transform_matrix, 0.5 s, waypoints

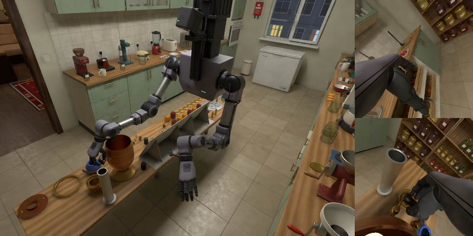R 669 -263 232, -13 0 -99, 99 11 -13, 28, tips 14 24 124, 22 67 125, 5 67 126, -12 42 57, -28 40 52. L 540 286 319, 4 25 -97, -83 -53 -17, 96, tips 15 12 123, 26 -105 124, 5 -106 125, -16 -106 122, -40 -102 103. Base. Camera 1031 596 1117, -66 -51 -55, -63 77 4
right matrix: -0.104 0.985 -0.134 0.669 0.994 0.105 0.002 -0.263 0.016 -0.133 -0.991 0.232; gripper: 0.028; thumb: 0.014 0.024 0.124; index: 0.022 0.067 0.125; middle: 0.005 0.067 0.126; ring: -0.012 0.042 0.057; little: -0.028 0.040 0.052
left matrix: 0.558 -0.829 0.039 0.540 -0.808 -0.532 0.254 0.286 -0.190 -0.173 -0.966 0.319; gripper: 0.096; thumb: 0.015 0.012 0.123; index: 0.026 -0.105 0.124; middle: 0.005 -0.106 0.125; ring: -0.016 -0.106 0.122; little: -0.040 -0.102 0.103
base: 0.000 0.000 0.000

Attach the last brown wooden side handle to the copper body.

right matrix: -0.104 0.985 -0.134 0.669 0.994 0.105 0.002 -0.264 0.016 -0.133 -0.991 0.245; gripper: 0.032; thumb: 0.015 0.023 0.124; index: 0.023 0.070 0.125; middle: 0.005 0.070 0.126; ring: -0.011 0.040 0.065; little: -0.028 0.039 0.058
left matrix: 0.557 -0.829 0.039 0.540 -0.809 -0.532 0.251 0.286 -0.188 -0.172 -0.967 0.319
